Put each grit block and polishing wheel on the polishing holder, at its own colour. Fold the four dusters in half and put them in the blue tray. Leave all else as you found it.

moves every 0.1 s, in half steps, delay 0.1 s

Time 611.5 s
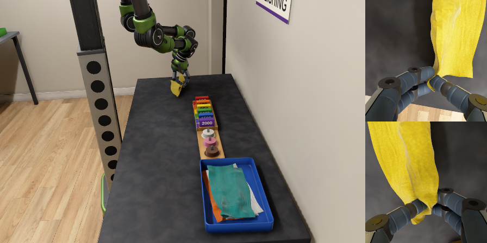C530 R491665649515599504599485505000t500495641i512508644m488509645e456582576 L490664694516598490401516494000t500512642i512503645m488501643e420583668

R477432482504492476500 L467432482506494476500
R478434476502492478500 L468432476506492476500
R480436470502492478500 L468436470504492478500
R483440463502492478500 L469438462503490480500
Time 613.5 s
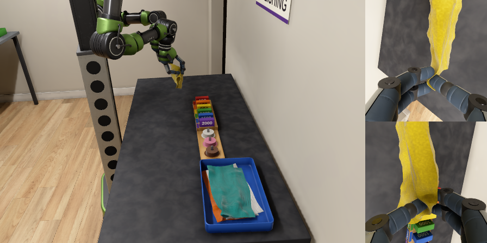C530 R490635605547586521581449528000t500495641i512507644m488509645e422574532 L477633648550586511419551472000t500513643i512502645m488501643e389575689

R517496427498490498500 L502498422498490500500
R517498429498490498500 L502498422500490500500
R517498429498490498500 L504498422500490500500
R517500429500490500500 L502498424500490500500
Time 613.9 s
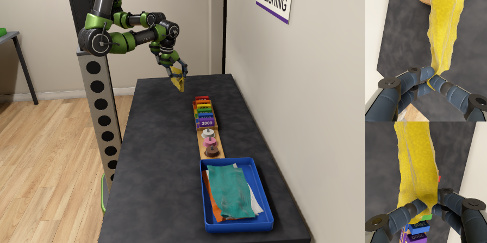C530 R493634594546586523579449533000t500495641i512507644m488509645e413572535 L477633636550585513421552468000t500513643i512502645m488501643e397577690

R517500429500490500500 L504498424498490500500
R517500435500492500500 L503500430498490502500
R512500445498492500500 L503500438498492502500
R509500457 L501500452500494500500
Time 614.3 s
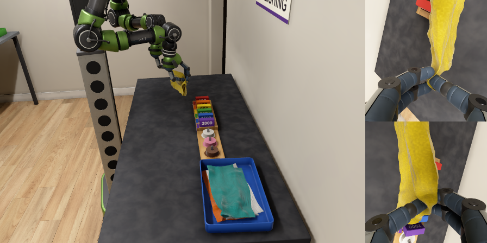C530 R495634583544586526577448537000t500495641i512507644m488509645e403570546 L478633624550585516423552463000t500513643i512502645m488502643e408580687

R506500466498496500500 L501500464500496500500
R506500478
L499498490
hold
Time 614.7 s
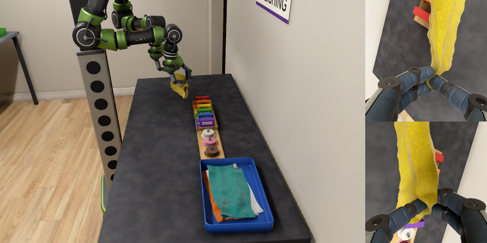C530 R497634576544586527576449540000t500495641i512507644m488509645e401570554 L478633617549585518424552461000t500513643i512502645m488502643e413582682

hold
hold
hold
hold
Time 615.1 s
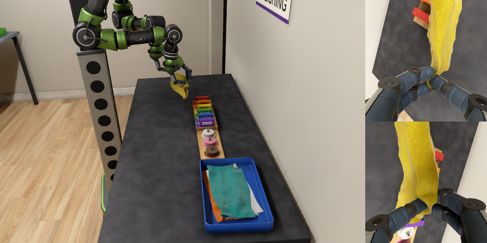C530 R497634576544586527576449540000t500495641i512507644m488509645e401570554 L478633616549586517424551461000t500513643i512502645m488502643e413582682

R500500502 L500500502
R502500504
hold
L500500502
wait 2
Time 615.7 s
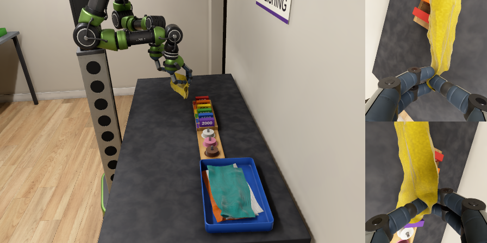C530 R497634576544586527576449540000t500495641i512507644m488509645e402570554 L478633617549586517424551461000t500513643i512502645m488502643e412582683

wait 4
B500496498
B500490494
B500481490
R500500494 B500473485
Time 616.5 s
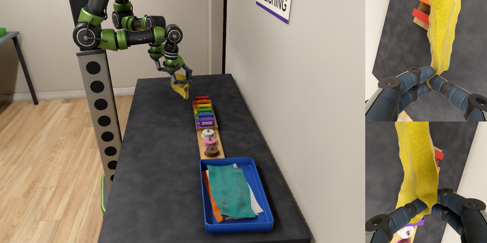C530 R497634574544586526577449539000t500495641i512507644m488509645e402570550 L478633614549586517423551461000t500513643i512502645m488502643e414582679

B500465481
B500459477
B500453474
B500447471
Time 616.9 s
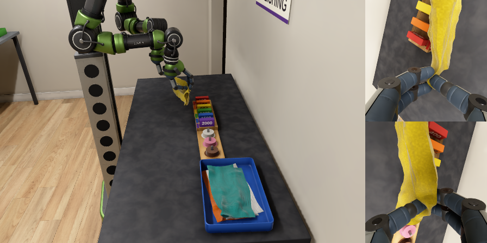C530 R499634556545586524579449535000t500495641i512507644m488509645e402570540 L482633598550586514422551465000t500513643i512502645m488502643e420582667

B500443469
B500439466
B499436464
B499434463
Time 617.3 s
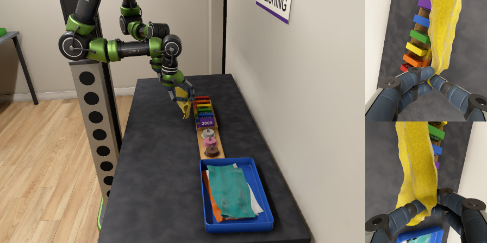C530 R498634521548586519582449527000t500495641i512507644m488509645e400570511 L486633564551586509418551474000t500513643i512503645m488501643e433582636

B499433463
B500433463
B500435464
R498500502500500498500 B499437465
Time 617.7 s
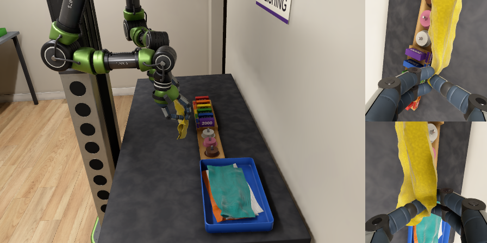C530 R494634489549586514584449518000t500495641i512507644m488509645e396570492 L486633533551586504416551482000t500513643i512503644m488501643e440582613

B499440467
R498498504 B500444469
B500450472
B500455475
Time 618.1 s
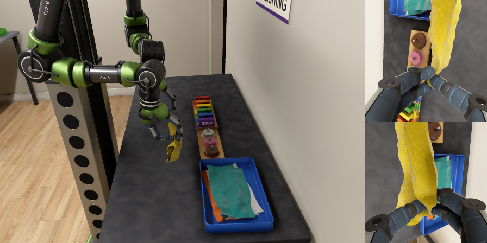C530 R486634452551585509585448509000t500495641i512507644m488509645e388570465 L483633497552586499415551491000t500513643i512503644m488501643e446582580

B500462479
B500469482
B500476486
B500484491
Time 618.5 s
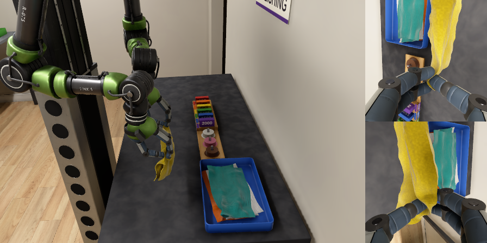C530 R480634433552585506585448504000t500495641i512507644m488509645e383570453 L479633478551586496414551496000t500513642i512503644m488501643e448582565

L500500504 B500493496
hold
hold
hold
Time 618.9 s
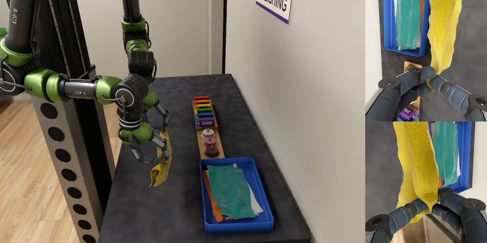C530 R479634430552585505585448503000t500495641i512507644m488509645e382570451 L478633475551586495414551497000t500513642i512503644m488501643e448581563

hold
hold
R514500495 L512498495
R531500494 L531500494
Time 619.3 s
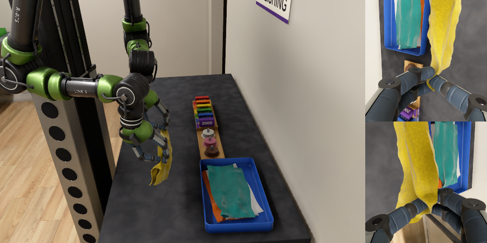C530 R479634430552585505585448503000t500495641i512507644m488509645e383570451 L479633475551586495414551497000t500513642i512503644m488501643e448582563

R553498492 L553500492
R569498489 L569500489500498500500
R579498488500498500500 L577500488
R581498486 L581500486
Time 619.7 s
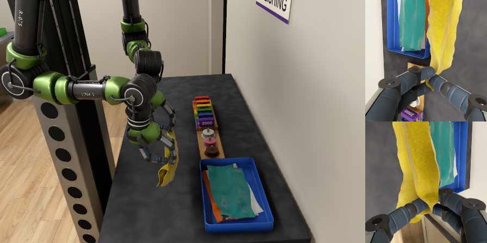C530 R487634429552585505585448503000t500495641i512507644m488509645e392575448 L487633474551586495414551497000t500513642i512503644m488501643e447582558

R581498486 L581500486
R581498486 L581500486
R581498488 L579500488
R583498490500500502500 L581500490500498500500
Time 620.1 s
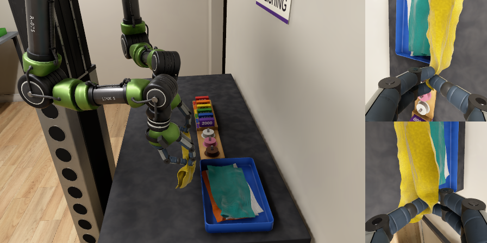C530 R501634426552586506585448504000t500495641i512507644m488509645e406580444 L501633471551586495414551497000t500513642i512503644m488501643e449583550

R583500492 L581500492
R583500492 L583500494
R581502494 L581502494498500500500
R581500496500498502500 L581502496
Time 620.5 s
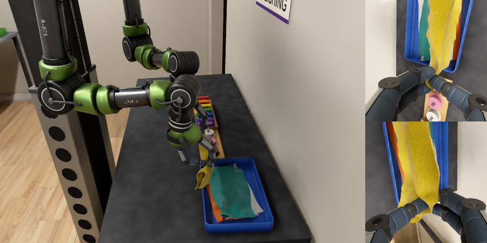C530 R515634425551586506586449504000t500495641i512507644m488509645e420583440 L515633469551586496414551496000t500513642i512503644m488501643e454583543

R580502498 L580502498500500502500
R580502498 L580502498
R580504498500500502500 L580504500500500502500
R580504498 L580508500500500502500
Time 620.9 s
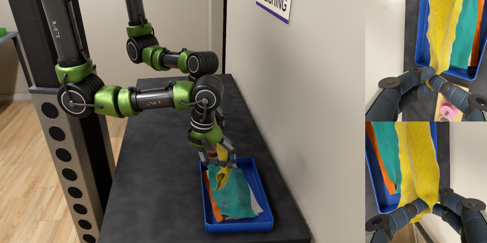C530 R529635424550587506587450504000t500495641i512507644m488509645e434583437 L528634468550587495413550496000t500513642i512503644m488501643e460582536

R580508500500500504500 L580510500500500504500
R578512502498500504500 L578512500500500504500
R570514503498500506500 L570516501500500504500
R560516502 L560518504500500504500
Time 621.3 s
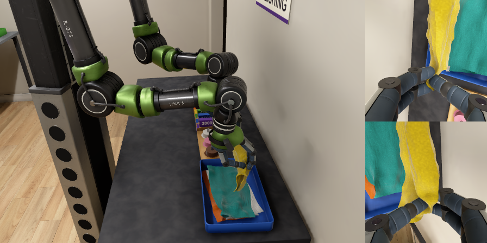C530 R543637423548588506588452505000t500495641i512507644m488509645e448581435 L542636468548588495412547496000t500513642i512503644m488501643e469580530

R546516503500500504500 L546516503500500504500
R532512502 L534512504
R518508503 L518508503
L508502503
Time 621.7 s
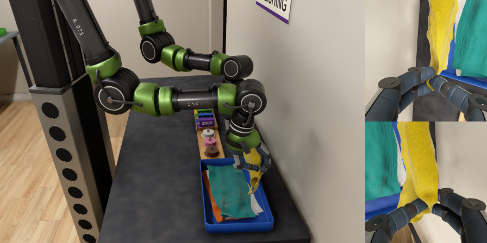C530 R551640424545589505589454505000t500495641i512507644m488509645e455579434 L550639469546589495411545496000t500513642i512503644m488501643e474578527

hold
R498498502500500500500
hold
hold
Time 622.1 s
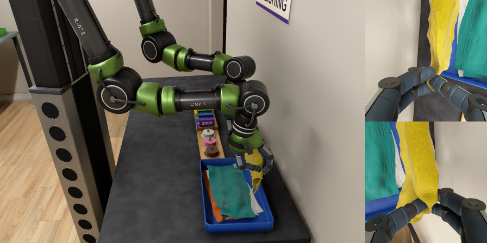C530 R551640424545589506589454505000t500495641i512507644m488509645e456579434 L551639469546589495411545496000t500513642i512503644m488501643e474578527

R500498500
hold
L496498500
hold
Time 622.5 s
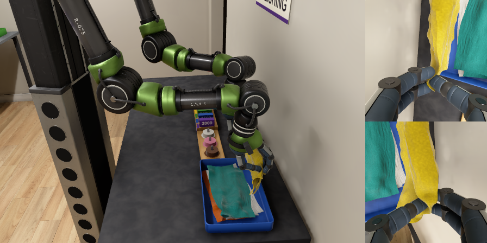C530 R551640424545589506589455505000t500495641i512507644m488509645e456579434 L551639469546589495411545496000t500513642i512503644m488501643e474578527

hold
L496498500
hold
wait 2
R498506504500500502500 L498506504500498502500
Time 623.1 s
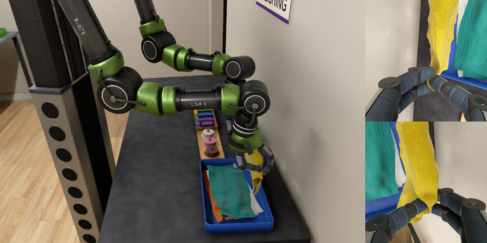C530 R551640424545589506589455505000t500495641i512507644m488509645e456579434 L550639468546589495411545496000t500513642i512503644m488501643e474578527

R498514506 L498516506
R499526510500498504500 L497526510500496504500
R501534512500496504500 L495534512500496504500
R501540512500496504500 L495540514500496504500
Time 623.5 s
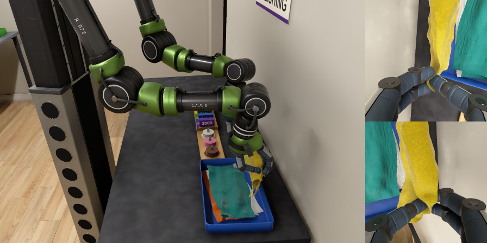C530 R551644425543590506590456505000t500495641i512507644m488509645e458578434 L550643469544590496410544494000t500513642i512503644m488501643e475578527

R499542510500496504500 L495542512500496504500
R499542508500496504500 L493544510498496504500
R497542508500496504500 L491542507498496504500
R494540506 L490542505500496504500
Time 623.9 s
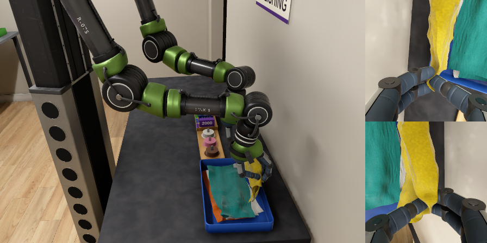C530 R552651426541591507591459508000t500495641i512507644m488509645e460577434 L549650471542591496409542492000t500513642i512503644m488501643e475578528

R490540503500496502500 L486540503
R484538503500496502500 L480538501500496504500
R480536501500496504500 L474536500
R474534500500496504500 L470534500500496504500
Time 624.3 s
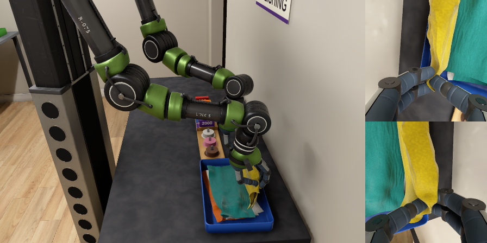C530 R550658427539592508591460510000t500495641i512507644m488509645e461577434 L547657471540592497409540490000t500512642i512503644m488501643e475578527

R472530500500496504500 L466532500
R470530502 L466530500500496504500
R468528500500498504500 L464528501
R466526500 L462526499498498504500
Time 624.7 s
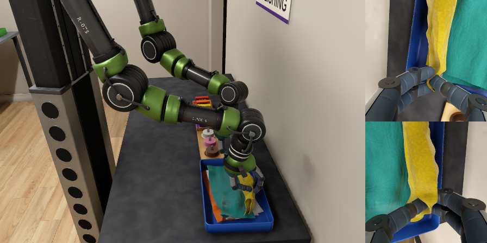C530 R545664427537592508592462511000t500495641i512507644m488509645e459578435 L541663471538592498408538488000t500512642i512503644m488501643e473579528

R466522500500498502500 L460524499
R462522499500498502500 L460522499498498502500
R462520499500498502500 L460522501500498502500
R460520499498498504500 L458520499500498502500
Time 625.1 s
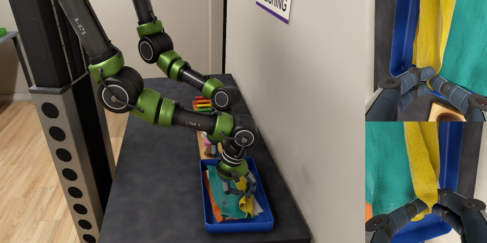C530 R539668426536593509592463512000t500495641i512507644m488509645e455579435 L535667471537593498408536487000t500512642i512503644m488501643e470580529

R460518499 L458518497500498504500
R460518499 L458518499
R462516499500498502500 L458518499
R462516499 L460516499500500502500
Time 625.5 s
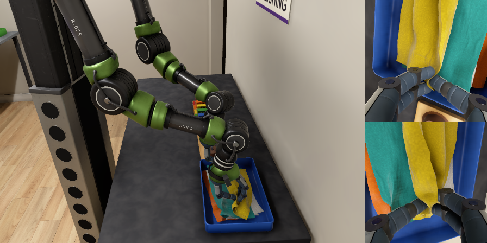C530 R533671426534594508593465513000t500495641i512507644m488509645e451580435 L528670470535594498407535486000t500512642i512503645m488501643e467580530

R468512500 L466512500
R474510500500500502500 L472510500498498502500
R480508501 L478508500
R488504501
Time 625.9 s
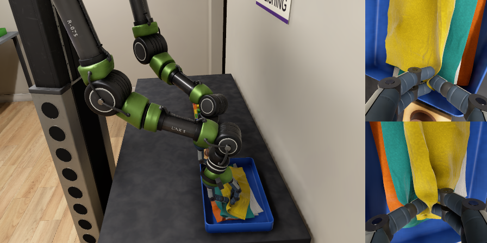C530 R529673426533594509593466514000t500495641i512507644m488509645e448581436 L524672470535594498407534485000t500512642i512503645m488501643e466581531

hold
hold
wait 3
R494498500
hold
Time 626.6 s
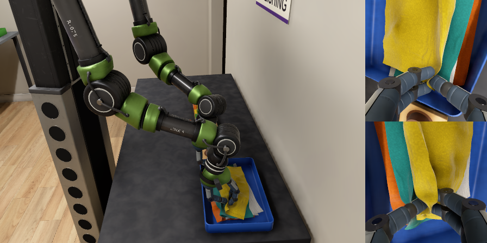C530 R528673426533594509593466514000t500495641i512507644m488509645e447581436 L523673470534594498407534485000t500512642i512503645m488501643e465581532

hold
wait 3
R502496502500498500500
R508492503500496500500
R516488503500492500500
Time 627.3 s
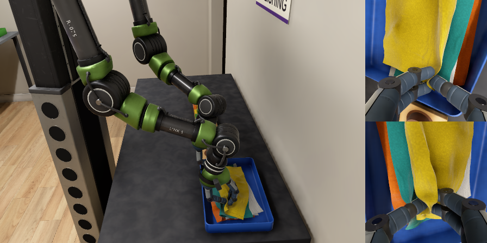C530 R527673426533594509593466514000t500495641i512507644m488509645e447581436 L523673470534594498407534485000t500512642i512503645m488501643e465581532

R522486504500492500500
R526488506500490498500
R526490506500490498500
R525492508500490500500
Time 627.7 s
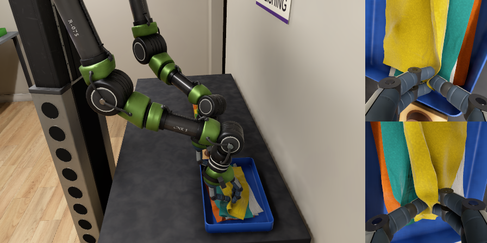C530 R531671426533594510592466518000t500495641i512507644m488509645e449581435 L523672470534594498407534485000t500512642i512503645m488501643e465581532

R527494508500492500500
R527500510500492500500
R525504508
R522506508500494500500
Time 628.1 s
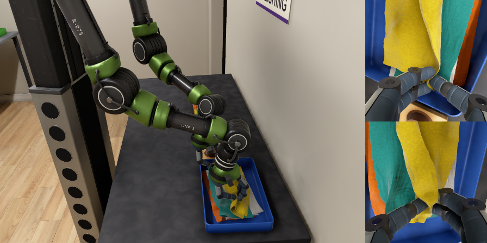C530 R535671427532594512591466523000t500495641i512507644m488509645e454579435 L523672470534594498407534485000t500512642i512503645m488501643e465581532

R518510507
R514508505
R508508505
R504504502498498498500
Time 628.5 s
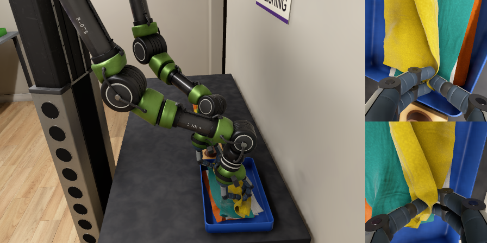C530 R539673428532594513591466525000t500495641i512507644m488509645e460578435 L523673470534594498407534485000t500512642i512503645m488501643e465581532

hold
hold
R498498500500500500500
hold
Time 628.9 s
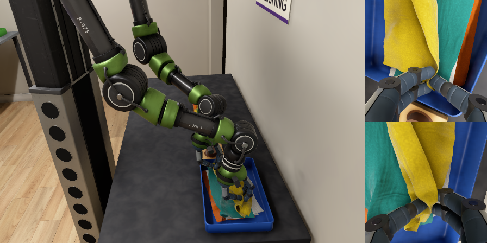C530 R540673429532594513590465526000t500495641i512507644m488509645e460578435 L523672470534594498407534485000t500512642i512503645m488501643e465581532

hold
R502492500 L504492500
R504486500500502498500 L512484501502500498500
R510476499 L520472501
